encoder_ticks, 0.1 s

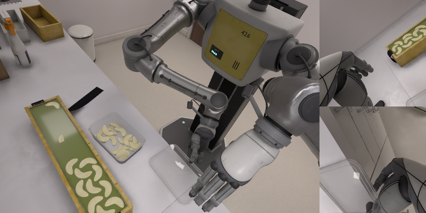R joints 78 8 -80 105 -153 82 86, 504 220 4, 86 50 -9, -8 -4 -100, 12, tips 16 31 122, 18 71 123, 7 47 80, -11 44 71. L joints 47 64 -18 128 62 -102 55, 595 319 208, 0 0 -100, -100 0 0, 104, tips 9 10 133, 25 -112 135, 7 -113 135, -11 -113 131. Torso joints 692. Camera 856 344 632, -51 -45 -74, -76 63 14
2933,2136,1134,3242,302,2985,3022,12,16,31,122,18,71,123,7,47,80,-11,44,71,2584,2776,1847,3507,2756,888,2671,104,9,10,133,25,-112,135,7,-113,135,-11,-113,131,692

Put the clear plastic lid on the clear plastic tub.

2933,2136,1134,3242,302,2985,3022,6,17,36,122,18,67,123,7,46,80,-10,44,71,2584,2776,1847,3507,2756,888,2671,104,9,10,133,25,-112,135,7,-113,135,-11,-113,131,692
